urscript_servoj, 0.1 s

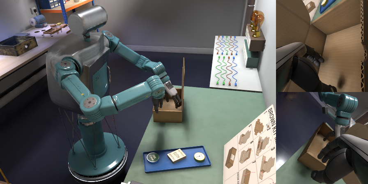R joints 86 40 -62 82 104 -82 -55, 559 -175 888, 0 0 -100, -5 100 0, 32, tips 15 23 124, 21 70 125, 4 71 126. L joints 63 13 -55 91 28 -79 19, 597 20 791, 8 13 -99, -82 57 1, 66, tips 15 -6 124, 21 -87 125, 4 -87 125. Torso joints 193. Base. Camera 808 -1097 1582, -30 80 -52, 95 31 -8
servoj([1.4962, 0.7048, -1.0888, 1.4238, 1.8220, -1.4312, -0.9670]) # right
rq_move(169) # right
set_thumb([0.015, 0.023, 0.124]) # right
set_index([0.021, 0.070, 0.125]) # right
set_middle([0.004, 0.071, 0.126]) # right
servoj([1.1081, 0.2183, -0.9533, 1.5871, 0.4815, -1.3709, 0.3304]) # left
rq_move(79) # left
set_thumb([0.015, -0.006, 0.124]) # left
set_index([0.021, -0.087, 0.125]) # left
set_middle([0.004, -0.087, 0.125]) # left
set_torso([0.193])
set_base([0.000, 0.000, 0.0000])

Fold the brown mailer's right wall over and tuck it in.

servoj([1.4950, 0.7049, -1.0896, 1.4240, 1.8210, -1.4298, -0.9673]) # right
servoj([1.1284, 0.2022, -0.9450, 1.5158, 0.4958, -1.3326, 0.2966]) # left
rq_move(80) # left
set_thumb([0.015, -0.005, 0.124]) # left
set_base([0.000, 0.000, 0.0001])
